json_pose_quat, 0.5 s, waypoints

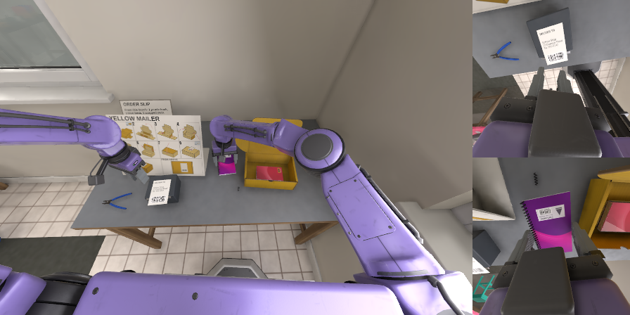R 560 70 113, 1 0 -100, 19 -98 0, 78. L 397 350 221, 0 0 -100, -29 -96 0, 29. Base. Camera 125 4 695, 62 2 -78, 4 -100 0
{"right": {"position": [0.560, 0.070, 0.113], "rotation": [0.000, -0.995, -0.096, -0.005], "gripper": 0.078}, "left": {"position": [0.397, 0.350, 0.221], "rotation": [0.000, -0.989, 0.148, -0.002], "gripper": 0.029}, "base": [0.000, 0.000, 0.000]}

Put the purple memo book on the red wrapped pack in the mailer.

{"right": {"position": [0.527, -0.013, 0.134], "rotation": [-0.001, -0.920, -0.393, -0.001], "gripper": 0.072}}
